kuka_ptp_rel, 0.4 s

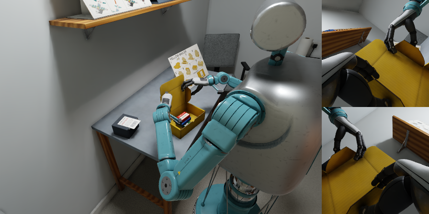R joints 14 33 -21 122 56 -36 -26, 480 -95 177, 52 43 -73, 42 62 66, 49, tips 17 15 125, 21 78 125, 3 80 126. L joints 17 32 -25 120 55 -34 -24, 482 78 176, 51 -45 -73, -40 63 -67, 49, tips 17 -15 125, 21 -79 125, 4 -79 126. Torso joints 337. Base. Camera -75 623 734, 60 -53 -60, -69 -72 -5

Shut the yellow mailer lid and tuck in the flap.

R: PTP_REL {A1 9.27, A2 5.67, A3 0.12, A4 -13.88, A5 41.71, A6 -11.88, A7 -34.48}
R: GRIP(55.9)
R: SET_thumb({thumb_x -1.7, thumb_y -4.0, thumb_z -1.0})
R: SET_index({index_x 0.0, index_y 3.9, index_z -0.7})
R: SET_middle({middle_x 0.6, middle_y 2.2, middle_z -1.3})
L: PTP_REL {A1 9.35, A2 5.03, A3 0.84, A4 -13.89, A5 43.18, A6 -12.94, A7 -36.27}
L: GRIP(55.9)
L: SET_thumb({thumb_x -0.9, thumb_y 5.3, thumb_z -0.7})
L: SET_index({index_x 0.0, index_y -2.9, index_z 0.0})
L: SET_middle({middle_x 0.0, middle_y -3.1, middle_z -0.3})
